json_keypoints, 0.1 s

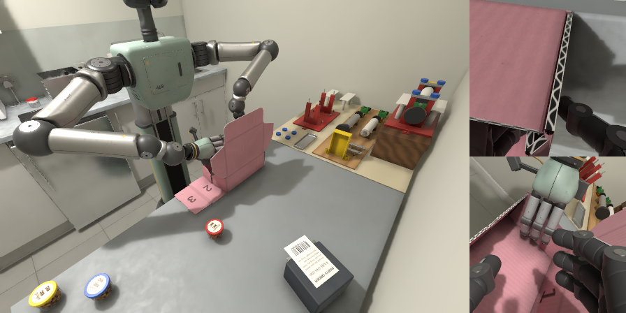R 487 -33 141, 1 92 -39, 60 31 74, 50, tips 0 -55 145, 23 13 147, 0 13 146, -23 14 147. L 504 121 31, 48 -16 -87, 7 99 -14, 14, tips 0 16 144, 23 -16 146, 0 -16 146, -23 -15 146. Base. Camera 1010 -502 613, -56 58 -59, 74 68 -4
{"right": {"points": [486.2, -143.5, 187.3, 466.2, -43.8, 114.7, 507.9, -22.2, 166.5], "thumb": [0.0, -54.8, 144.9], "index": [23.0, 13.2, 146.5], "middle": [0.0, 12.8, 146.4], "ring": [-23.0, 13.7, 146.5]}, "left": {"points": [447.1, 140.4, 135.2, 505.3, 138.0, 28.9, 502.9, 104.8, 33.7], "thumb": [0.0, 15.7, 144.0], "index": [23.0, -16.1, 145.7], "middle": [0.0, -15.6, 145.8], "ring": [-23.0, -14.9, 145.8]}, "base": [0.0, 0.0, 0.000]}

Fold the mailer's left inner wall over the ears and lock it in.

{"right": {"points": [487.7, -124.8, 195.4, 477.5, -29.5, 116.7, 507.5, -6.0, 165.7], "thumb": [0.0, -46.8, 144.9], "index": [23.0, 10.2, 146.5], "middle": [0.0, 9.8, 146.4], "ring": [-23.0, 9.8, 146.5]}, "left": {"points": [445.0, 141.6, 133.3, 504.6, 131.9, 29.1, 503.2, 112.1, 32.1], "thumb": [0.0, 7.6, 141.1], "index": [23.0, -9.3, 143.2], "middle": [0.0, -9.5, 144.0], "ring": [-23.0, -10.8, 144.1]}, "base": [0.1, -0.1, 0.000]}
